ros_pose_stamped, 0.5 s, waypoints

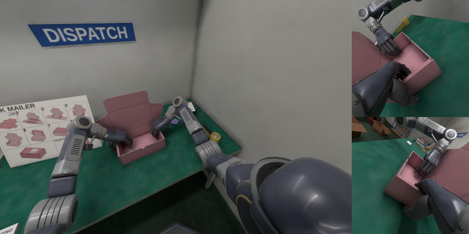R 582 -139 826, 0 14 -99, -2 99 14, 27, tips 15 26 124, 21 67 125, 4 68 125, -13 69 122, -28 70 109. L 582 81 828, 0 0 -100, 3 100 0, 58, tips 15 -10 125, 21 -83 125, 4 -83 125, -12 -85 122, -27 -86 109. Base. Camera 112 -34 1387, 69 -31 -65, -41 -91 0
right_pose: {position: {x: 0.5824, y: -0.1388, z: 0.8259}, orientation: {x: -0.012, y: 0.997, z: 0.072, w: 0.001}}
right_gripper: {position: 0.0271}
right_thumb: {thumb_x: 0.0148, thumb_y: 0.0257, thumb_z: 0.1244}
right_index: {index_x: 0.0207, index_y: 0.0675, index_z: 0.1253}
right_middle: {middle_x: 0.0036, middle_y: 0.0680, middle_z: 0.1250}
right_ring: {ring_x: -0.0127, ring_y: 0.0686, ring_z: 0.1218}
right_little: {little_x: -0.0276, little_y: 0.0704, little_z: 0.1091}
left_pose: {position: {x: 0.5822, y: 0.0807, z: 0.8276}, orientation: {x: 0.015, y: 1.000, z: 0.000, w: 0.002}}
left_gripper: {position: 0.0582}
left_thumb: {thumb_x: 0.0153, thumb_y: -0.0100, thumb_z: 0.1246}
left_index: {index_x: 0.0210, index_y: -0.0832, index_z: 0.1254}
left_middle: {middle_x: 0.0037, middle_y: -0.0833, middle_z: 0.1253}
left_ring: {ring_x: -0.0122, ring_y: -0.0846, ring_z: 0.1218}
left_little: {little_x: -0.0272, little_y: -0.0862, little_z: 0.1094}
base: {forward: 0.0000, left: 0.0000, turn_left: 0.000}

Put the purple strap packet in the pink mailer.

right_pose: {position: {x: 0.5809, y: -0.1379, z: 0.8260}, orientation: {x: -0.012, y: 0.997, z: 0.072, w: 0.001}}
right_thumb: {thumb_x: 0.0152, thumb_y: 0.0261, thumb_z: 0.1244}
right_index: {index_x: 0.0211, index_y: 0.0674, index_z: 0.1253}
right_middle: {middle_x: 0.0036, middle_y: 0.0681, middle_z: 0.1249}
right_ring: {ring_x: -0.0126, ring_y: 0.0687, ring_z: 0.1218}
right_little: {little_x: -0.0276, little_y: 0.0705, little_z: 0.1096}
left_pose: {position: {x: 0.5810, y: 0.0824, z: 0.8278}, orientation: {x: 0.015, y: 1.000, z: 0.002, w: 0.001}}
left_gripper: {position: 0.0579}
left_thumb: {thumb_x: 0.0152, thumb_y: -0.0103, thumb_z: 0.1246}
left_index: {index_x: 0.0209, index_y: -0.0831, index_z: 0.1255}
left_middle: {middle_x: 0.0037, middle_y: -0.0830, middle_z: 0.1253}
left_ring: {ring_x: -0.0122, ring_y: -0.0846, ring_z: 0.1217}
left_little: {little_x: -0.0273, little_y: -0.0867, little_z: 0.1090}
